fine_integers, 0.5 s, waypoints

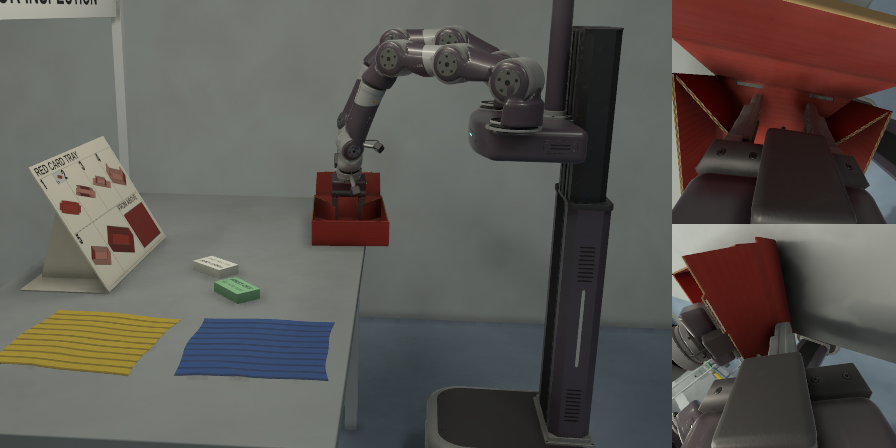R 476 -172 71, -7 58 -81, 8 -81 -59, 0. L 474 -100 19, 4 -34 -94, -99 -12 0, 61. Base. Camera 266 2083 580, 11 -96 -26, -99 -11 1
47621,-17249,7150,-25123,-1321,558,0,47450,-10035,1884,21598,-19183,3826,6080,0,0,0

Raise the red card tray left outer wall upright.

47636,-17168,7143,-25112,-1305,562,0,47395,-9810,1204,21619,-19187,3812,3318,21,6,1
